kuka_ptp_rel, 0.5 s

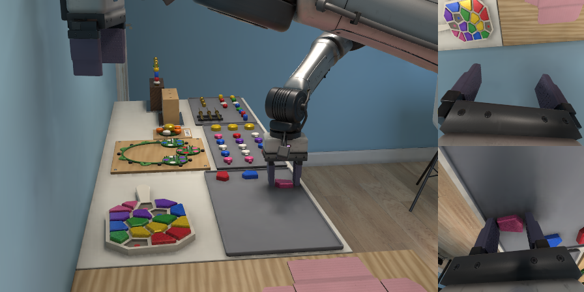R joints 89 68 -122 127 -112 65 -36, 356 -325 874, 0 0 -100, 98 18 0, 46. L joints 111 21 -98 70 108 -96 48, 614 120 1211, 0 0 -100, 0 100 0, 94. Torso joints 437. Base. Camera 333 907 1345, 13 -94 -31, -99 -14 0

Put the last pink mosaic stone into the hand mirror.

R: PTP_REL {A1 -0.02, A2 0.01, A3 -0.01, A4 0.01, A5 -0.05, A6 -0.04, A7 -0.50}
R: GRIP(30.8)
